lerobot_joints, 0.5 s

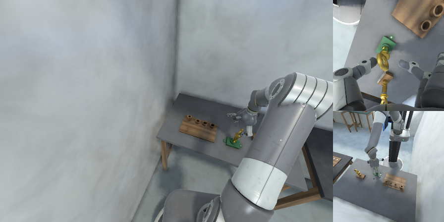R joints 27 42 4 92 -18 54 -50, 607 -248 163, 0 0 -100, 97 25 0, 55, tips 0 -42 167, 30 125 157, 0 36 165, -30 125 157. Torso joints 837. Base. Camera 19 167 907, 68 9 -73, 13 -99 0
{"j1.pos": 27.2, "j2.pos": 42.3, "j3.pos": 3.9, "j4.pos": 91.5, "j5.pos": -18.0, "j6.pos": 54.1, "j7.pos": -50.5, "grip.pos": 36, "thumb_x.pos": 0.0, "thumb_y.pos": -41.9, "thumb_z.pos": 167.5, "index_x.pos": 30.3, "index_y.pos": 124.7, "index_z.pos": 156.8, "middle_x.pos": 0.0, "middle_y.pos": 36.3, "middle_z.pos": 165.3, "ring_x.pos": -30.3, "ring_y.pos": 124.7, "ring_z.pos": 157.0, "t1.pos": 837.5, "forward.pos": 0.0, "left.pos": 0.0, "turn_left.pos": 0.0}

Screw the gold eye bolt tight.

{"j1.pos": 28.9, "j2.pos": 43.7, "j3.pos": 4.8, "j4.pos": 92.4, "j5.pos": -18.4, "j6.pos": 51.7, "j7.pos": -54.2, "grip.pos": 21, "thumb_x.pos": 0.0, "thumb_y.pos": -29.8, "thumb_z.pos": 158.0, "index_x.pos": 30.3, "index_y.pos": 124.7, "index_z.pos": 156.7, "middle_x.pos": 0.0, "middle_y.pos": 24.2, "middle_z.pos": 160.4, "ring_x.pos": -30.3, "ring_y.pos": 125.1, "ring_z.pos": 156.6, "t1.pos": 837.5, "forward.pos": 0.2, "left.pos": 0.0, "turn_left.pos": 0.0}
